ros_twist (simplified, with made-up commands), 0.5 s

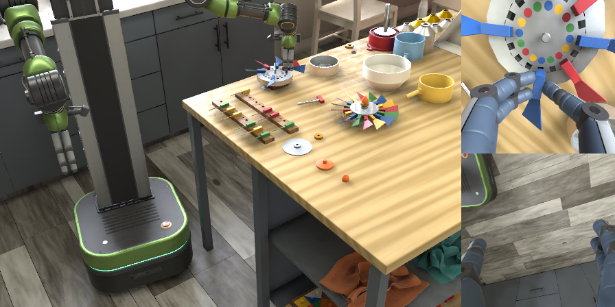R 659 -171 1046, 0 0 -100, 100 0 0, 126, tips 0 -75 146, 12 74 147, -12 74 147. L 150 725 887, 3 -2 -100, -84 54 -4, 7, tips 0 12 145, 12 -11 147, -12 -13 146. Base. Camera 1911 -129 1810, -78 26 -56, 35 93 -6

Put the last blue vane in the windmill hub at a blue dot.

right_twist: {linear: {x: 0.000, y: 0.000, z: 0.000}, angular: {x: 0.00, y: 0.00, z: 0.00}}
right_gripper: {position: 0.126}
right_thumb: {thumb_x: 0.000, thumb_y: 0.000, thumb_z: 0.000}
right_index: {index_x: 0.000, index_y: 0.000, index_z: 0.000}
right_middle: {middle_x: 0.000, middle_y: 0.000, middle_z: 0.000}
left_twist: {linear: {x: 0.001, y: 0.001, z: -0.001}, angular: {x: 0.00, y: 0.00, z: 0.09}}
left_gripper: {position: 0.000}
left_thumb: {thumb_x: 0.000, thumb_y: 0.000, thumb_z: 0.000}
left_index: {index_x: 0.000, index_y: 0.000, index_z: 0.000}
left_middle: {middle_x: 0.000, middle_y: 0.000, middle_z: 0.000}
cmd_vel: {linear: {x: 0.000, y: 0.000}, angular: {z: 0.000}}
